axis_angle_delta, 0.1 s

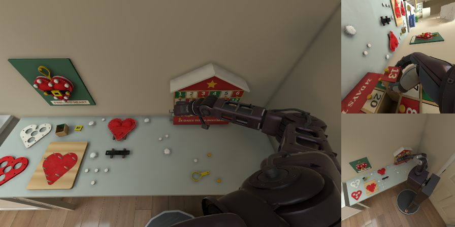R 512 -275 945, 52 -23 -82, 41 91 1, 41, tips 13 12 104, 20 65 106, 5 65 105, -9 36 47, -18 35 43. Base. Head -26 52. Camera 118 -36 1522, 56 -27 -79, -44 -90 0

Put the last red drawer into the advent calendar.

position: 0.5 -0.3 0.0; rotation: -0.71 -0.67 0.22 0.1; gripper: 2.6; thumb: 0.1 1.9 -0.3; index: -0.2 -0.9 -0.2; middle: 0.0 -0.9 -0.2; ring: 0.0 0.0 0.0; little: 0.0 0.0 0.0
base: 0.0 0.0 0.0
head: 0.1 -0.1
